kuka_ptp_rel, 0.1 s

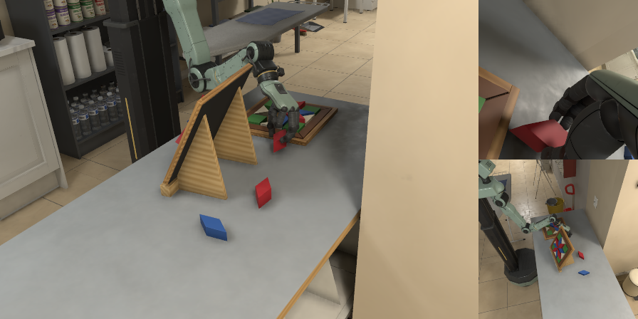R joints 16 16 107 -13 -85 -9, 625 -198 57, -7 -27 -96, 96 -26 0, 36, tips 19 27 149, 31 82 150, 8 82 150, -14 51 68. Torso joints 614. Base. Camera 1323 -1398 755, -51 71 -49, 83 56 -5

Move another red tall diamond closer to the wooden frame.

PTP_REL {A1 -0.03, A2 -0.27, A3 -0.50, A4 -0.04, A5 0.74, A6 0.19}
GRIP(21.0)
